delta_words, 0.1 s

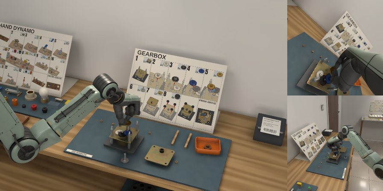R -20 971 1353, 17 98 -6, 48 -3 88, 0, tips 22 43 129, 25 67 131, 8 54 76, -14 52 67. Camera 1944, 2 53 85, 100 -4 0

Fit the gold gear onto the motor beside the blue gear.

R right 12 down 5 ccw 1t501506497i501495497m500499501r500500500
